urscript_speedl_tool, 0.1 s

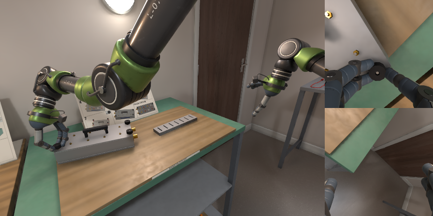R 402 258 672, -20 74 65, 20 -62 76, 126, tips 0 -75 146, 12 74 147, -12 74 147. L -407 318 471, 0 100 0, -33 0 -94, 14, tips 0 16 145, 12 -16 146, -12 -14 146. Base. Camera 404, -2 38 92, 100 6 0

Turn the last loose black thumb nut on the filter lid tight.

speedl(in_tool([0.000, 0.000, 0.000, 0.00, 0.00, 0.00]), a=5) # right
rq_move(0) # right
set_thumb([0.000, 0.000, 0.000]) # right
set_index([0.000, 0.000, 0.000]) # right
set_middle([0.000, 0.000, 0.000]) # right
speedl(in_tool([0.007, -0.001, -0.001, -0.01, -0.03, 0.68]), a=5) # left
rq_move(255) # left
set_thumb([0.000, 0.000, 0.000]) # left
set_index([0.000, 0.000, 0.000]) # left
set_middle([0.000, 0.000, 0.000]) # left
set_base([0.000, 0.000, 0.00])
